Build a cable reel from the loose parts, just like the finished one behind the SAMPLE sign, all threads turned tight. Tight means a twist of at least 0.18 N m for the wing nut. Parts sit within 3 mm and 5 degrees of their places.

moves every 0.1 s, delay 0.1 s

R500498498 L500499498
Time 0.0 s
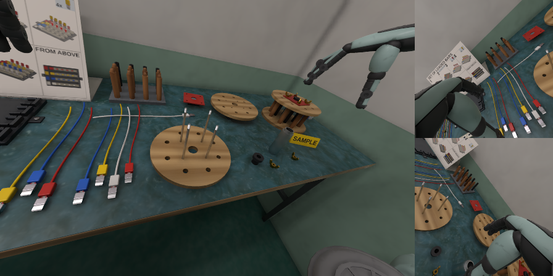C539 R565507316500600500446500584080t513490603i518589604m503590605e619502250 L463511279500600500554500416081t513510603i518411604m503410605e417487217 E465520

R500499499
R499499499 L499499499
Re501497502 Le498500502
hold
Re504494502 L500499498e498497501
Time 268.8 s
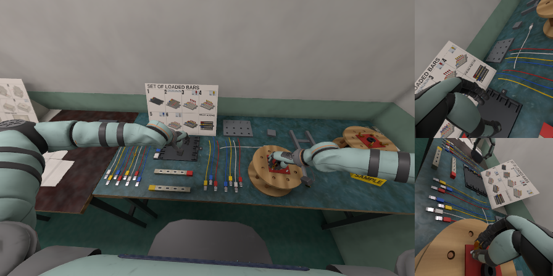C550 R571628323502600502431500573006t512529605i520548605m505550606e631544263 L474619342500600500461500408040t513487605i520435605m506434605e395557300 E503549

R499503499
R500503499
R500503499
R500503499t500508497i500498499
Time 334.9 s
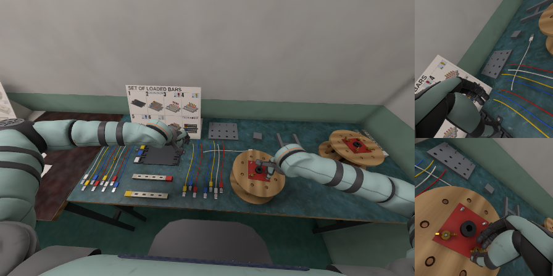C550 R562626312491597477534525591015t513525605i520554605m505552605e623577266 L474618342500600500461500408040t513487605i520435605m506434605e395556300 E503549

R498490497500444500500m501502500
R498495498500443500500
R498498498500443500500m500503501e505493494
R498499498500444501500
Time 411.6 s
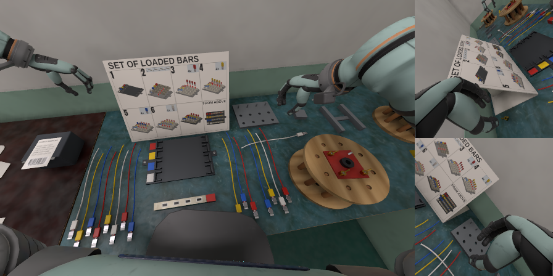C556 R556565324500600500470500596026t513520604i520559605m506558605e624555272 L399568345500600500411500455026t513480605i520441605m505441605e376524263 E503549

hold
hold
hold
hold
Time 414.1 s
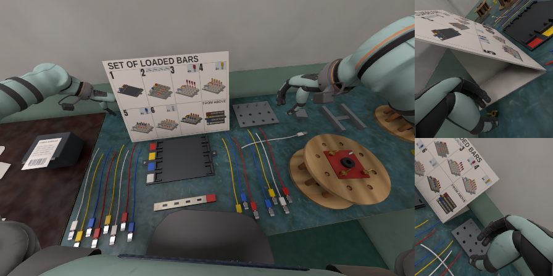C556 R556565323500600500470500596026t513520604i520559605m506558605e623555272 L405606357501600499409500458026t513480605i520441605m505441605e380545279 E503549

L506507510e510516511
L504502505
hold
hold
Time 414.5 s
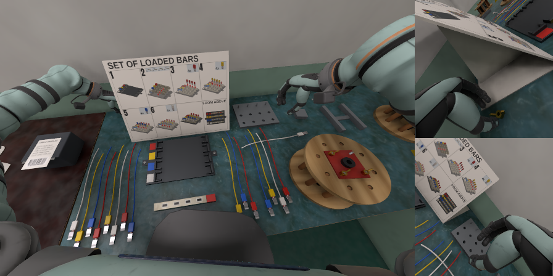C556 R556565323500600500470500596026t513520604i520559605m506558605e623555272 L408609362501600499409500457026t513480605i520441605m505441605e384551284 E503549

hold
hold
hold
L501504499501501500500
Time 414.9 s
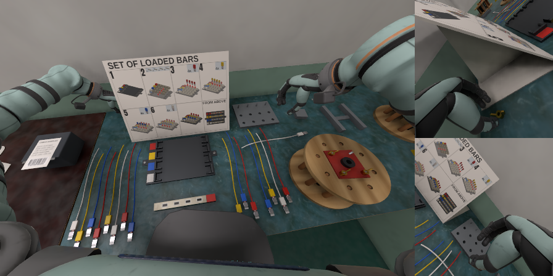C556 R556565323500600500470500596026t513520604i520559605m506558605e623555272 L408609362500600499410500457026t513480605i520441605m505441605e384551284 E503549

L501510498501501501500
L501512498
L501512499
L501511499
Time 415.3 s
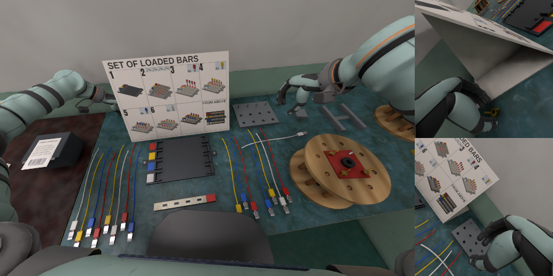C556 R556565323500600500470500596026t513520604i520559605m506558605e623555272 L408613362500600500409500458026t513480605i520441605m505441605e384553284 E503549

L501509499
L500505499
hold
hold
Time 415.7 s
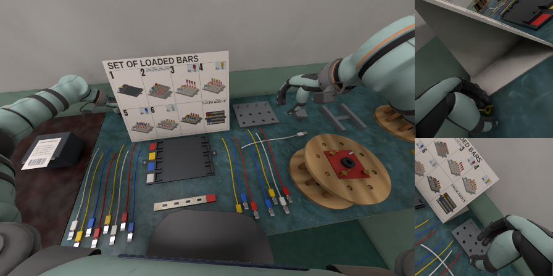C556 R556565323500600500470500596026t513520604i520559605m506558605e623555272 L408618362500600500409500458026t513480605i520441605m505441605e385555284 E503549

Lt500494500i500506500m500505500
hold
Lm500505500
Lt500495500i500507500m500505500
L500499498t500495500i500507500m500505500
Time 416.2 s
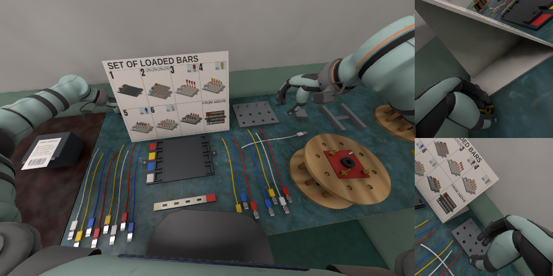C556 R556565323500600500470500596026t513520604i520559605m506558605e623555272 L408618362500600500409500458017t513475605i520445606m505446605e385556285 E503549

Lt500495500i499508499m500505500
Lt500495500i499509499m500505500
Lt500500499i499508499m500500499
Lt500497499i500502499m500502499
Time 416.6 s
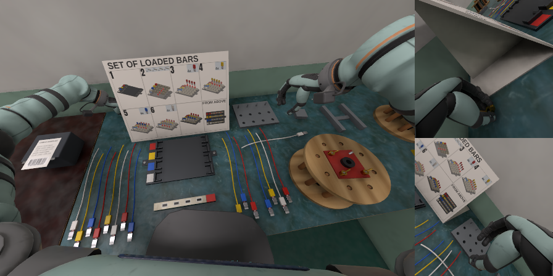C556 R556565323500600500470500596026t513520604i520559605m506558605e623555272 L408618362500600500409500458008t513471605i520452606m506450606e385555284 E503549

Lt500493497i499502498m500503498
Lt501487496i499503498m500505498
hold
L500496499t501489497i499504499m499505498
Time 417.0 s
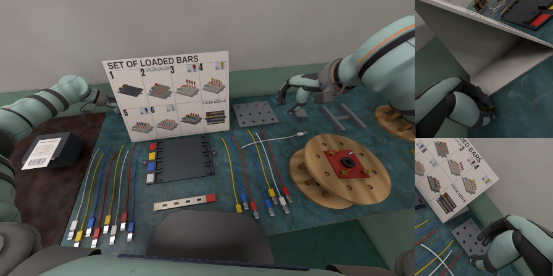C556 R556565323500600500470500596026t513520604i520559605m506558605e623555272 L408618362500600500409500458007t513471604i520453605m506450605e385555284 E503549

L500490499t501490497
L498482495t501491497i499505498
L494475489
L491471482500500499500
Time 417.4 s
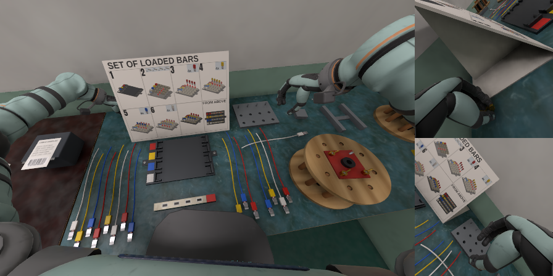C556 R556565323500600500470500596026t513520604i520559605m506558605e623555272 L407614361499600500409500458006t513470604i520452606m505450605e384553283 E503549

L488470476
L486471470
L485472465
L487474461e485471467
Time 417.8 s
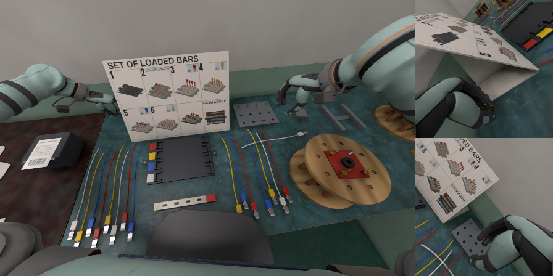C556 R556565323500600500470500596026t513520604i520559605m506558605e623555272 L402602352500600501409500458006t513470604i520453605m505450605e376545273 E503549

L490478457
L493481456
L496484456
L498488463
